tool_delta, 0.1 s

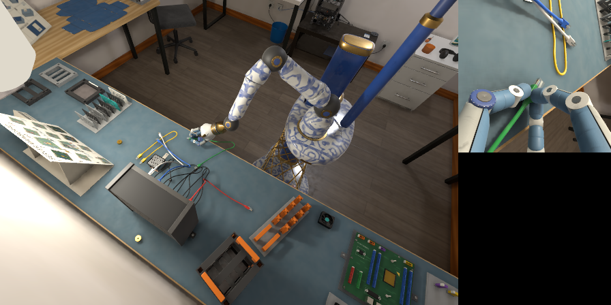R -133 924 653, -78 62 9, -21 -39 90, 4, tips 0 -13 146, 3 2 142, -10 9 146. Base. Camera 953, 6 85 52, 100 -7 0

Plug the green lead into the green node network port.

R526503485502501499496t500508496i499500499m506489495 B500500500
